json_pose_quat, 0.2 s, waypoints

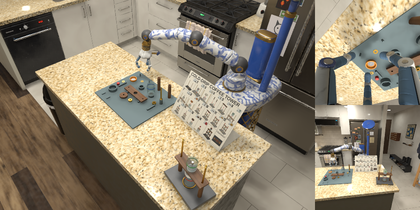R 482 -493 121, 7 -7 -100, 87 49 3, 66, tips 0 -41 146, 36 20 146, -35 21 146. Base. Camera 1295 812 1163, -42 -60 -68, -81 58 0
{"arm": {"position": [0.482, -0.493, 0.121], "rotation": [0.048, 0.503, 0.863, -0.012], "gripper": 0.066, "thumb": [0.000, -0.041, 0.146], "index": [0.036, 0.020, 0.146], "middle": [-0.035, 0.021, 0.146]}, "base": [0.000, 0.000, 0.000]}

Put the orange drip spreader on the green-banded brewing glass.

{"arm": {"position": [0.482, -0.492, 0.121], "rotation": [0.048, 0.502, 0.863, -0.013], "index": [0.036, 0.021, 0.146], "middle": [-0.036, 0.021, 0.146]}, "base": [0.025, -0.066, 0.071]}
